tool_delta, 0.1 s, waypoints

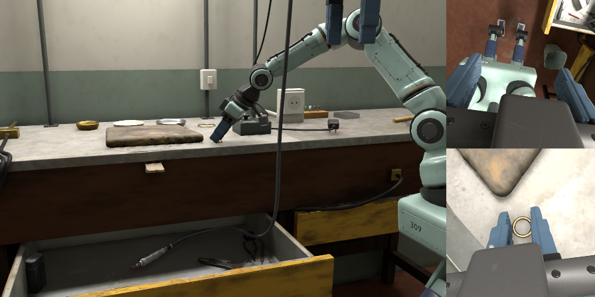R -19 251 1230, -56 81 16, 27 0 96, 26. L 231 -25 782, 0 100 0, -30 0 95, 94. Camera 599, 0 23 97, 100 0 0

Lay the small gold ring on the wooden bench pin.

R544436485511500479494 L500500500
